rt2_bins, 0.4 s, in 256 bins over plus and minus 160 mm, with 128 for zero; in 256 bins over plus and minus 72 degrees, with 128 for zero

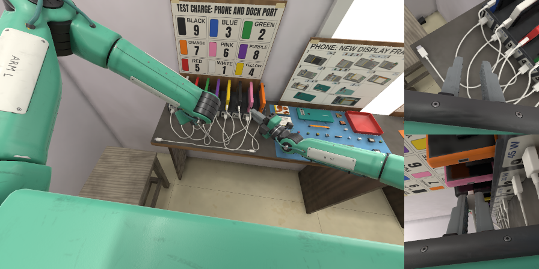R 677 -153 84, 72 70 0, 0 0 -100, 11. L 561 146 153, 49 48 -72, 69 -72 0, 25. Base. Camera 128 9 629, 58 8 -81, 14 -99 0

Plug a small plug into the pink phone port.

0 128 128 128 128 128 128 255 104 198 143 128 126 168 198 128 128 128
